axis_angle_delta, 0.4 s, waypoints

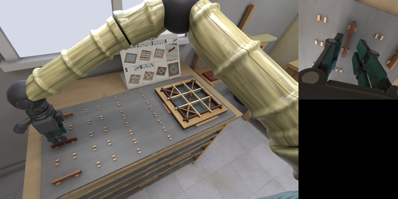R 685 243 84, 0 0 -100, 99 -13 0, 30. Base. Camera 268 131 621, 54 -43 -72, -55 -83 8

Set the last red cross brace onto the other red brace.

position: 0.0 -0.1 -4.5; rotation: -0.18 -0.56 -0.81 0.7
base: 0.0 0.0 0.0
